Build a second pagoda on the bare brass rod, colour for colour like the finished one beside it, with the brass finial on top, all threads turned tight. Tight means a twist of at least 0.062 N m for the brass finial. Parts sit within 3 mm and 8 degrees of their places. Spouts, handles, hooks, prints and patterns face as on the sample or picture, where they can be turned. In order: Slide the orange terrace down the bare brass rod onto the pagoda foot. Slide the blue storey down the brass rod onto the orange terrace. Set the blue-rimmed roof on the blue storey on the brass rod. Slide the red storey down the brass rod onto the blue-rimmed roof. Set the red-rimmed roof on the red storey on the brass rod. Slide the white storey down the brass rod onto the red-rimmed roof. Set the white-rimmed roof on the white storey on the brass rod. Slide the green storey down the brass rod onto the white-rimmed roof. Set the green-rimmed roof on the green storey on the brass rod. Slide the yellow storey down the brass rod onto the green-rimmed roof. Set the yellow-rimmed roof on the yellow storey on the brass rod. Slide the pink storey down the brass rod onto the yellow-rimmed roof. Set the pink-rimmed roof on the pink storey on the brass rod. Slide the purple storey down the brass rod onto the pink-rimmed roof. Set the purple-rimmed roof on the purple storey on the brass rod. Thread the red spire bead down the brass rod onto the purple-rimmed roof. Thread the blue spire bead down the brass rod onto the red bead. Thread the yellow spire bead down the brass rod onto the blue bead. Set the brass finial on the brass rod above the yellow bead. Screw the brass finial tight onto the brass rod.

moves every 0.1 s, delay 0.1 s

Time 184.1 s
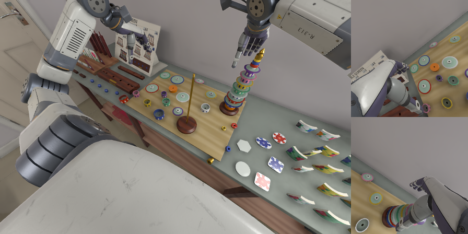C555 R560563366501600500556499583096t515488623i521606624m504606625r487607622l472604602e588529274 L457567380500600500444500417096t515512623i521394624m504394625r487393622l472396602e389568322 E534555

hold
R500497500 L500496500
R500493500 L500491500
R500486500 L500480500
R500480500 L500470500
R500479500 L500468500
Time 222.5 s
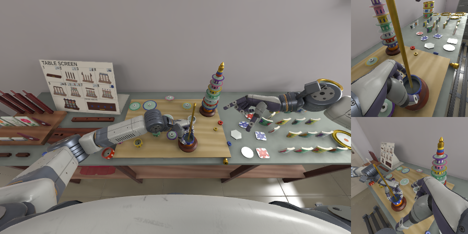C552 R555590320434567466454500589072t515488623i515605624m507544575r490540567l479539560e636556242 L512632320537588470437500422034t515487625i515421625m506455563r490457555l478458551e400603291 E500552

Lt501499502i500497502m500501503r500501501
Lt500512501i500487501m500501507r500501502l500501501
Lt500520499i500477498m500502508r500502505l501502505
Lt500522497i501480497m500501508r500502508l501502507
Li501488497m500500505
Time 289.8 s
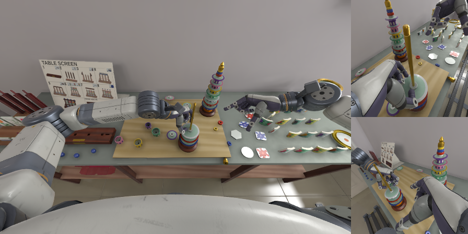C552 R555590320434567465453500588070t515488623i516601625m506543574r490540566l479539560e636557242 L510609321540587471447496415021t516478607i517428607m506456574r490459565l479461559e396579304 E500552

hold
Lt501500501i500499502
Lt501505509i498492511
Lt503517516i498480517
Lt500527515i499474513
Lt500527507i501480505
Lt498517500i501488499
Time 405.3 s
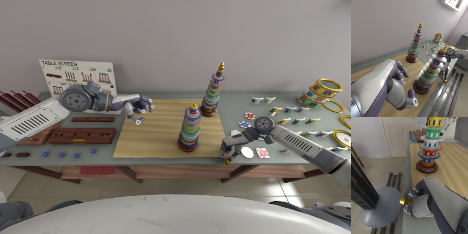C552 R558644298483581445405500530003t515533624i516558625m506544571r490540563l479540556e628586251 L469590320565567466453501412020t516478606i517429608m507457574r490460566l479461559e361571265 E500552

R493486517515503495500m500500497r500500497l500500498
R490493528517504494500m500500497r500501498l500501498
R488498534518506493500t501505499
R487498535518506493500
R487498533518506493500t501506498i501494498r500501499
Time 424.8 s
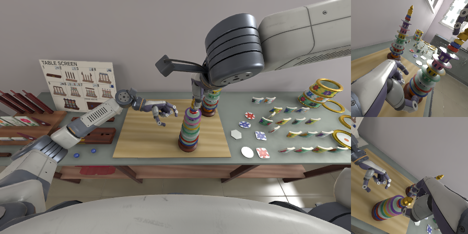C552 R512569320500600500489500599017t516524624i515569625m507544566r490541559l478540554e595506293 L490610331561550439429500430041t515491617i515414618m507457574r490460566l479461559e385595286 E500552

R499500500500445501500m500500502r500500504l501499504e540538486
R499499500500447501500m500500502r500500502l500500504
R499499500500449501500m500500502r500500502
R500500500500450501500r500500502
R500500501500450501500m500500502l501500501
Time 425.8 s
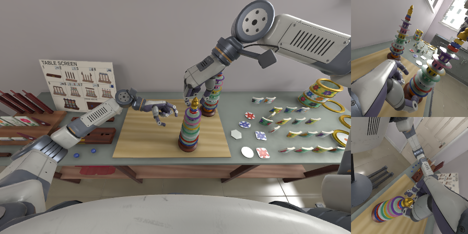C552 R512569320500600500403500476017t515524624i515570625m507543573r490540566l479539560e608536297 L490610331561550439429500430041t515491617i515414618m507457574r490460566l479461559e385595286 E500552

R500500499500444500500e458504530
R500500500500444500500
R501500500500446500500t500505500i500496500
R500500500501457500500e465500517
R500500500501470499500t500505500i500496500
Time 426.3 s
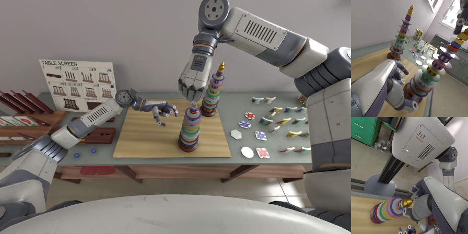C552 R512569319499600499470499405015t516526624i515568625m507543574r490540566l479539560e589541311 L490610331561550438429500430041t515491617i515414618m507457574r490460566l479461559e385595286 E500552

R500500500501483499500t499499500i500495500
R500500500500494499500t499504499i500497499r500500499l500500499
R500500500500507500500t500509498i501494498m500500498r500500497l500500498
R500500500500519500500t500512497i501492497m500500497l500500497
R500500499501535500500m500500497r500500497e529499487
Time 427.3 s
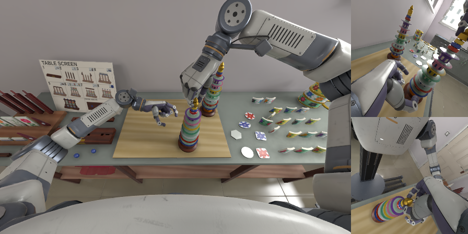C552 R512569320501600500423501436009t515529624i515563625m507544568r490540560l479540555e599539305 L490610331561550439429500430041t515491617i515414618m507457574r490460566l479461559e385595285 E500552

R500500500500556500500m500500497r500501497l500500498
R500500500501556500500e524478470
R500500500501554500500
R500501499501552500500m500501498r500501499l500501499
R500501500500551500500
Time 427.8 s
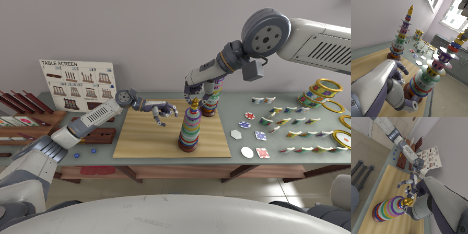C552 R512569320500600500406500533009t515530624i515563625m507544564r490541557l479541552e613530291 L490610331561550439429500430041t515491617i515414618m507457574r490460566l479461559e385595286 E500552

R500501500500551499500e488467496
R500501500500552499500t502509498i501490497r499502499
R501501500501554498500
R501501500501556498500
R501501500501557498500t502509498i501491498e447459516
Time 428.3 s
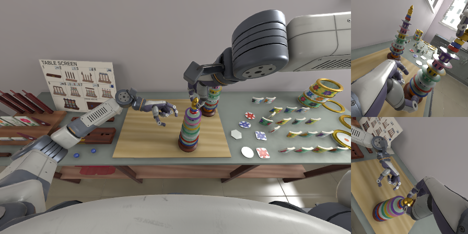C552 R512569320499600499465500594009t515530624i515563625m507545563r490543556l478542551e606515290 L490610331561550438429500430041t515491617i515414618m507457574r490460566l479461559e385595286 E500552

R501501501500557498500
R502501500500556498500e441467512
R502500500500548498500i502489497
R501500499500536498500
R501501499500521499500
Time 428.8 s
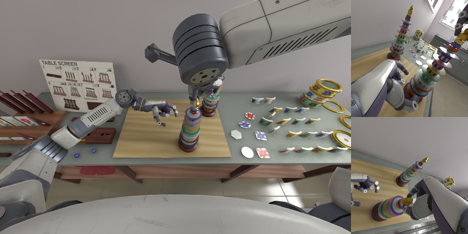C552 R512569320499600500551500586009t516530624i515563625m507545563r490543556l478542551e582499296 L490610331561550438429500430041t515491617i515414618m507457574r490460566l479461559e386595286 E500552

R501500499500509499500
hold
hold
R500501500500500500500
hold
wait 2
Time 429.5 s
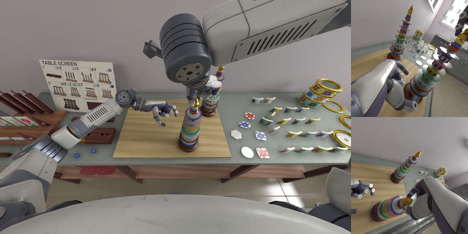C552 R512569320500600500562500578009t517530624i516563625m507545563r490543556l478542551e576497297 L490610331561550439429500430041t515491617i515414618m507457574r490460566l479461559e385595286 E500552

Rt500507498i501493498
Rt500502500i500498500
R501501499500492500500t500499500i500501500
R501501500500482500500t500497500i500503500
R501501500500466501500t500496500i500504500
R500500500499453501500e547519490
R500500500500446501500t500498500m500500501r500499501l500500501
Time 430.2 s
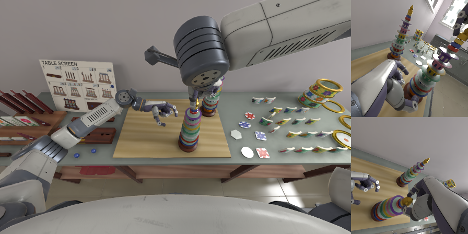C552 R512569320500600500535500594015t517526624i516567625m507545563r490543556l478542551e582500296 L490610331561550439429500430041t515491617i515414618m507457574r490460566l479461559e386595286 E500552

R500500500500444501500t499499500i500501500m500499506r500498504
R499500500500444501500m500498507r500499503l501498505e552538485
R499499500500444501500t499499500i500501500m499499507r500499506l501499503
R499499500500446501500m499500505
R500500500500448501500m500500502r500500504l500500502
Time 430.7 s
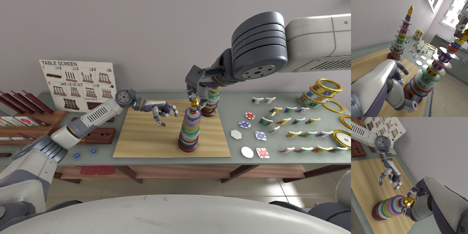C552 R512569320501600500445501583016t516524624i516569625m506543571r490541561l478540555e607516290 L490610331561550439429500430041t515491617i515414618m507457574r490460566l479461559e385595286 E500552

R500500500500449501500t499500500i499500500m500500502r500500502
R500499501500450502500m500501502r500500502
R499499500500448501500l500500502
R499500500500446501500
R499500500500444501500r500499501
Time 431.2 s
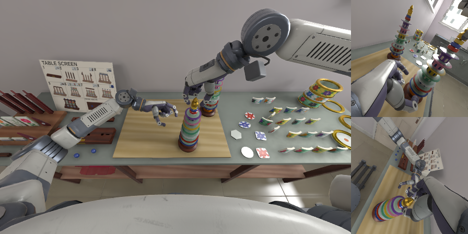C552 R512569320500600500402500521017t515524624i515570625m506543574r490541565l478540558e613531291 L490610331561550439429500430041t515491617i515414618m507457574r490460566l479461559e385595286 E500552

R500500500500444501500e471517530
R500500500500444500500l501499501
R500500500500444500500e461507530
R500500500500444500500
R500500500500445500500t500501500i500498500e457503525
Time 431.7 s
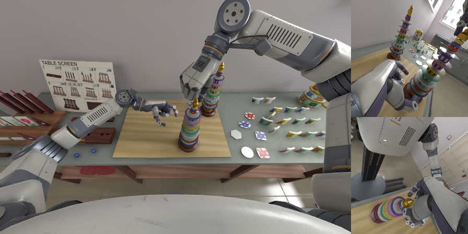C552 R512569319500600500433500426017t515524624i515570625m506544574r490540566l479539559e599540306 L490610331561550439429500430041t515491617i515414618m507457574r490460566l479461559e385595286 E500552

R500500500500452500500t500505500i500495500
R500500500501463500500i500495500
R500500500501478499500t500499500i500495500
R501500500501490499500t500504499i501497499
R501500500501502499500t500508498i501494498m500500497r500500497l500500498e501496499
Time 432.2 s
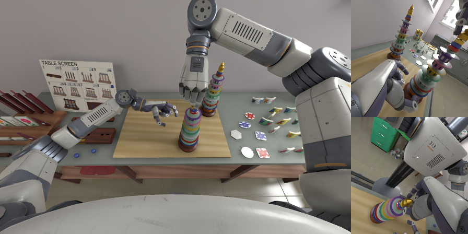C552 R512569319500600499490499401013t515525625i515564626m506544574r490540566l479539559e582542314 L490610331561550438429500430041t515491617i515414618m507457574r490460566l479461559e385595286 E500552

R500500500500513500500t500512497i501492497l501500497e511496495
R500500500500528500500m500500497r500500497
R500500499500543500500t501511498i501492498m500500497r500500497l501501497
R500500499500553499500m500500497e542495477
R500500499500556499500m500500497r500500497l500500498
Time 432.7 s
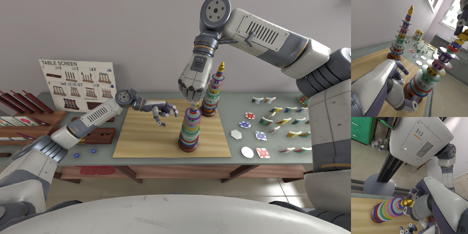C552 R512569319500600500450500414009t515528624i516562624m506544570r490540562l479540555e590541311 L490610331561550439429500430041t515491617i515414618m507457574r490460566l479461559e385595285 E500552

R499500500500556500500m500500497r500501497l500500498
R500500500501555500500t502510497m500500497l500500498e539489468
R500501500501555500500
R500501499500556500500m500500497r500501498l500501498
R500501500500555500500
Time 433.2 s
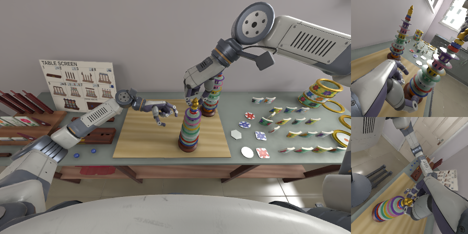C552 R512569320501600500401501490009t515529624i516562625m507544565r490541558l479540553e608536297 L490610331561550439429500430041t515491617i515414618m507457574r490460566l479461559e385595286 E500552

R500501500500553500500e511472478
R500501500501551500500i501491497m500501499r500501499l500501499
R501501499501551499500
R501501500500552499500
R501501500500554499500
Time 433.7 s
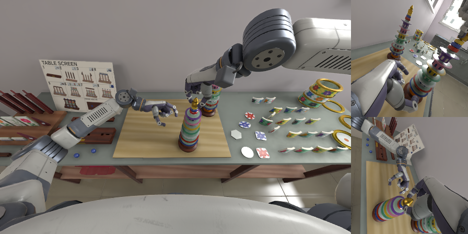C552 R512569320500600499429500571009t515530624i515563625m507545563r490542556l478542551e612523288 L490610331561550439429500430041t515491617i515414618m507457574r490460566l479461559e385595286 E500552

R501501501501555499500e460461514
R501501500501556498500
R501501500500556498500e444461515
R501501500500556498500
R501501500500553498500
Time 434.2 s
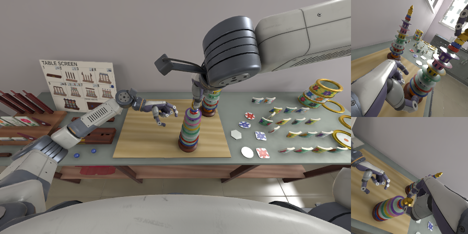C552 R512569320499600499504501600009t515530624i515563625m507545563r490542556l478542551e594506294 L490610331561550438429500430041t515491617i515414618m507457574r490460566l479461559e385595286 E500552

R501500499500542498500
R501500499500528499500
R502500499500514499500
hold
hold
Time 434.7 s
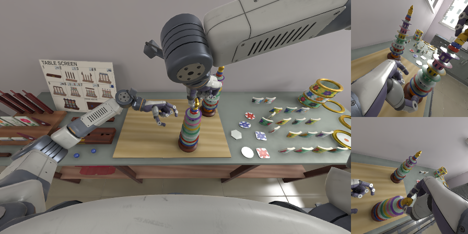C552 R512569320500600500562500578009t516530624i515563625m507545563r490542556l478542551e576499298 L490610331561550438429500430041t515491617i515414618m507457574r490460566l479461559e385595286 E500552

hold
R500501500500500500500t500505499i501494499r500501500 L502506501
R500501500500499500500t500501500i500498500r500501500 L504513502
R500501500500492500500t500498500i500501500r500499500e506499497 L509526502501500501500e508508502
R500501500500481500500t500497500i500503500r500499500 L513537504502500502500e513511503
R501500499500466501500 L517546504502500502500
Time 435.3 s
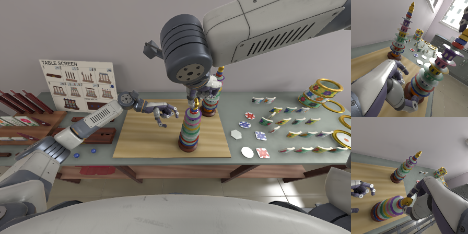C552 R512569320500600500562500579010t516529624i515564625m507545563r490543556l478542551e577499298 L491613331561550439429500430041t515491617i515414618m507457574r490460566l479461559e387597286 E500552

R500500500500453501500 L518547504502500502500
R500500500500446501500e556529488 L518540499502500502500
R500500500500444501500 L518528494
R499499499500445501500t500499500i500501500m500499504r500499502l500499501e553536483 L517517489
R499500499500445501500 L517510486
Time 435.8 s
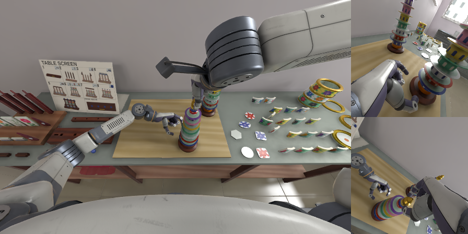C552 R512569320500600500488500599014t516526624i515567625m507545563r490542556l478542551e598509293 L499635332559554440429500430041t515491617i515414618m507457574r490460566l479461559e396605286 E500552

R499500500500446501500l500500501 L516505485
R500500501500448501500r500500502l501500501 L516504484
R500499501500449501500m500500502r500500503l500500503 L514503486
R499499500500449501500t499499500i500501500r500499504l500499503 L512504487
R499499500500447501500m500500502r500499504 L509504490
